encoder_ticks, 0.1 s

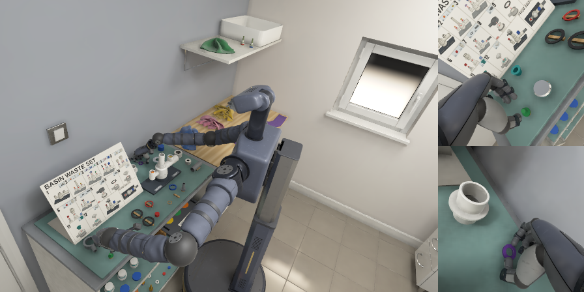R joints 51 12 -49 50 38 -48 7, 707 -109 10, 0 0 -100, 94 34 0, 13, tips 18 26 107, 18 65 108, 6 43 69, -10 40 61, -21 39 55. L joints 68 90 -97 97 114 -29 -42, 443 473 86, 0 0 -100, -87 50 0, 27, tips 15 -26 124, 24 -67 125, 6 -68 125, -10 -40 66, -22 -39 59. Torso joints 721. Base. Camera -96 983 1131, 23 -79 -57, -92 -37 14
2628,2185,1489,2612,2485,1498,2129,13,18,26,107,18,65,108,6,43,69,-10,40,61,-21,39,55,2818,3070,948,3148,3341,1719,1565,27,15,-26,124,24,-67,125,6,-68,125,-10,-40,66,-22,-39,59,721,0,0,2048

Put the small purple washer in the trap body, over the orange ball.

2634,2201,1485,2650,2486,1472,2148,0,18,28,105,18,61,106,6,43,67,-10,40,59,-21,39,54,2818,3071,949,3150,3341,1718,1565,26,15,-26,124,23,-67,126,6,-67,125,-10,-40,66,-21,-39,59,721,0,0,2048
